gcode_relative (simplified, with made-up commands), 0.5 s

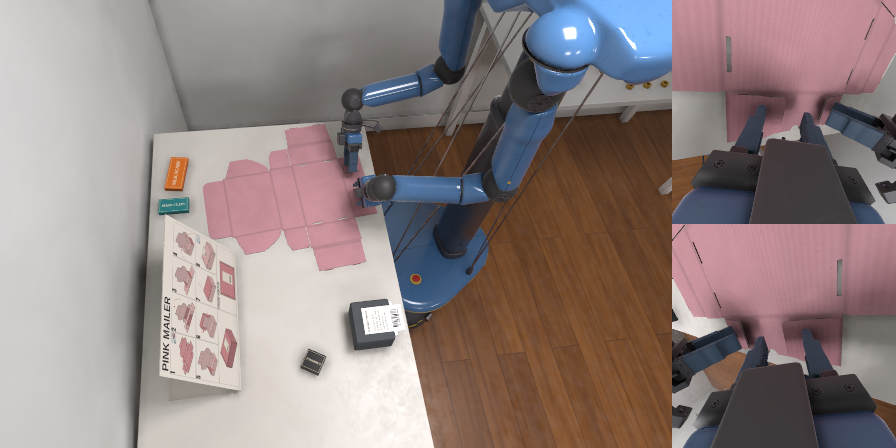R 353 -101 821, 9 50 -86, 1 -86 -50, 50. L 353 19 821, 11 -50 -86, 0 -86 51, 50. Base. Camera 707 859 2180, -16 -47 -87, -97 23 5

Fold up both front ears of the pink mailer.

T1 G91 G1 X2.2 Y-39.6 Z29.9 A-6.8 B3.3 C1.1 S50.0
T2 G91 G1 X2.0 Y39.7 Z29.3 A6.5 B3.6 C-1.3 S50.2
